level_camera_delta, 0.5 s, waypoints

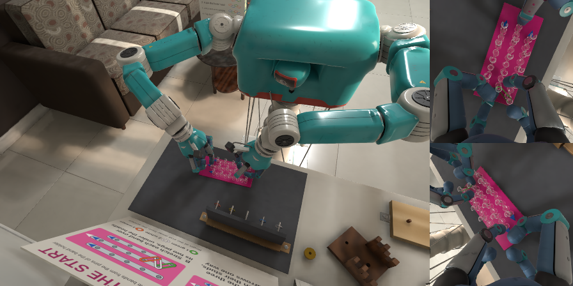R -50 609 384, 49 85 -17, -82 52 25, 6, tips 0 1 123, 20 0 91, 0 19 91, -19 0 91. L 48 621 358, -39 92 4, -67 -31 67, 14, tips 0 13 121, 19 0 91, 0 -14 123, -19 0 91. Base. Camera 649, -5 80 60, 100 6 0

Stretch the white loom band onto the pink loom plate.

R500520501503500501501t500498501i500500500m500500500r500500500 L506469492496503504501t500499500i500500500m500499501r500500500 B500500500
